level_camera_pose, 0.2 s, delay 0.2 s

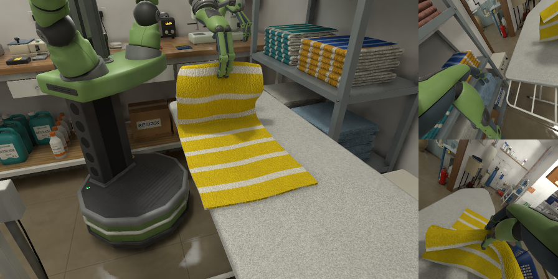R 25 188 652, 5 98 -18, 26 -18 -95, 5, tips 15 35 146, 23 55 144, 6 55 143. L 76 183 1130, 0 100 0, -87 0 48, 118, tips 15 27 141, 23 -110 144, 6 -110 144. Camera 1236, -2 51 86, 100 3 0
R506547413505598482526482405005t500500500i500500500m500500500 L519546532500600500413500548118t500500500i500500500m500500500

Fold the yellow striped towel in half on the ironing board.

R513553388510593465525463410000t502524496i497484493m500494497
